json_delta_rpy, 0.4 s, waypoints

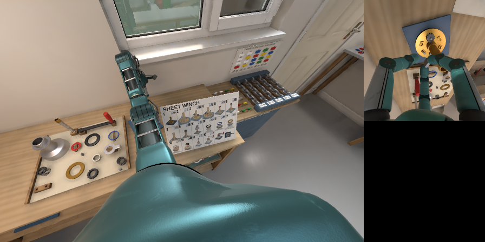R 665 24 181, -20 10 -97, -86 45 22, 18, tips 0 -21 152, 14 8 151, -13 7 151. Base. Camera 97 -24 704, 53 -19 -83, -33 -94 0

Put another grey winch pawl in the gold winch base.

{"arm": {"position": {"x": 7.0, "y": 20.4, "z": -88.0}, "rotation": {"roll": -0.7, "pitch": -2.3, "yaw": 13.7}, "grip": 0.02, "thumb": {"thumb_x": 0.0, "thumb_y": -0.2, "thumb_z": 0.1}, "index": {"index_x": -5.2, "index_y": -3.1, "index_z": -2.2}, "middle": {"middle_x": 5.4, "middle_y": -3.2, "middle_z": -2.0}}}
